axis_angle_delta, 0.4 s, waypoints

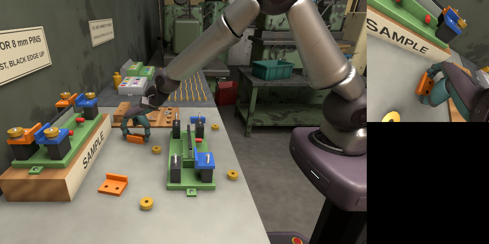R 643 -154 16, 0 0 -100, 94 -34 0, 53, tips 15 11 124, 24 79 125, 7 79 125, -10 41 57, -22 41 52. Base. Camera 502 531 408, -3 -90 -44, -100 2 1

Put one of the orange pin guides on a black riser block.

position: -1.9 -0.2 5.4; rotation: 0.00 0.00 1.00 24.5; gripper: 3.8; thumb: 0.1 2.5 -0.4; index: -0.1 -1.1 -0.2; middle: 0.0 -1.2 -0.3; ring: 0.0 0.0 0.0; little: 0.0 0.0 -0.1
base: 0.0 0.0 0.0
